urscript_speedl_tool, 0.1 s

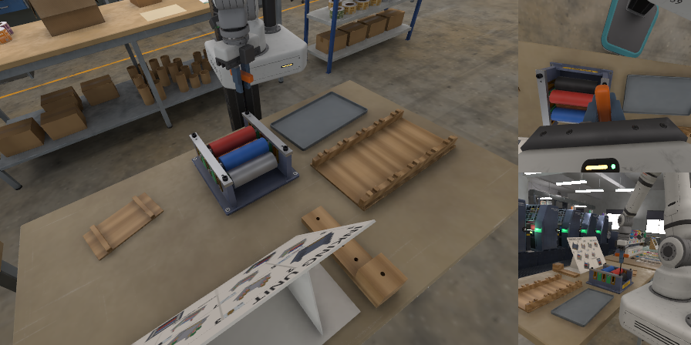R -79 358 663, -1 100 1, 72 0 70, 17. Base. Camera 552, -7 73 68, 100 9 0

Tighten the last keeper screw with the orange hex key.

speedl(in_tool([0.000, 0.005, 0.001, 0.05, 0.02, 1.71]), a=5)
rq_move(255)
set_base([0.000, 0.000, 0.00])
